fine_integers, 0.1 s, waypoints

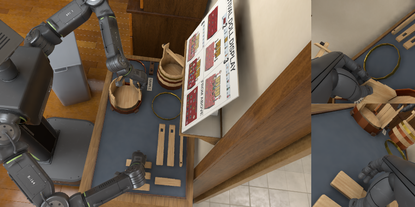R 530 -184 39, 0 0 -100, 1 100 0, 39, tips 13 14 105, 20 65 106, 5 65 105, -8 34 55, -18 33 50. L 512 156 158, 2 1 -100, -99 -11 -2, 2, tips 13 -30 105, 21 -44 106, 6 -46 105, -8 -36 47, -18 -35 43. Base. Camera 571 -463 1183, 2 46 -89, 99 8 6
52998,-18429,3863,202,31392,78,3861,1271,1389,10459,1987,6499,10556,536,6520,10539,-803,3413,5531,-1819,3271,4956,51210,15559,15764,-23325,20790,-169,240,1292,-3001,10500,2090,-4384,10568,571,-4618,10512,-829,-3576,4718,-1814,-3460,4292,0,0,0

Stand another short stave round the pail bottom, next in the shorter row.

53004,-18444,3849,203,31378,82,3831,1283,1378,10459,2012,6394,10554,563,6444,10539,-806,3429,5474,-1803,3267,4951,51197,15617,14920,-23218,20867,-184,0,1559,-4395,10027,1845,-3610,10300,463,-4009,10231,-842,-3555,4704,-1733,-3362,4384,36,-15,-1
